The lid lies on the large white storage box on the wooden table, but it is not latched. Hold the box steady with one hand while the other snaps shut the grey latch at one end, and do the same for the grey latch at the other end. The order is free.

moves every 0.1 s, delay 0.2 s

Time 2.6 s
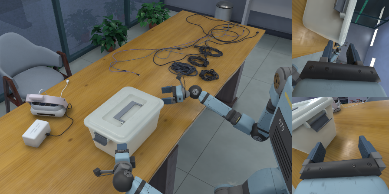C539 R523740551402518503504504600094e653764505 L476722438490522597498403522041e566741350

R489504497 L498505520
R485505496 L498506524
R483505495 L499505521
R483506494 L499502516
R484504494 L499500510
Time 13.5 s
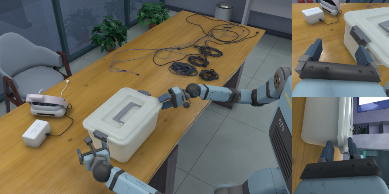C539 R520725517407522470479403493051e657741548 L444724439459531586590501543094e550721353

R514496505500500500534 L508484478
R522491507 L510485479501500498500
R529486509 L509484480501500498500
R531482510 L508486483
R529482509 L506490487501499499500
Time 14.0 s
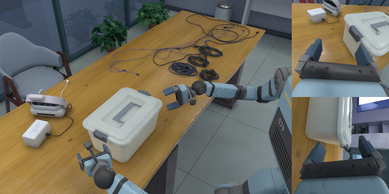C539 R531720521407523470479403493094e668735552 L448715428459531586590498544094e551726341

R521486507e522482508 L504494492501499498500
R513492504e514487506 L502496495
R505497502e506495502
R501499501e501500500 L500500499
hold
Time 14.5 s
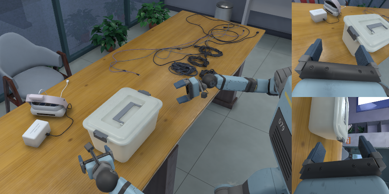C539 R540715524407522470479403493094e678727556 L450713424459531586589496545094e552727337

hold
hold
hold
hold
hold
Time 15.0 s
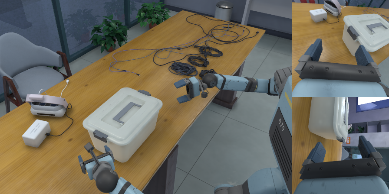C539 R540715524407522470479403493094e678727556 L450713424459531586589496544094e552727337

hold
hold
hold
hold
hold
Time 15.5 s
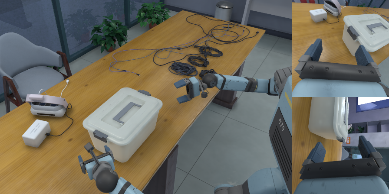C539 R540715524407522470479403493094e678727556 L450713424459531586589496544094e552727337

done
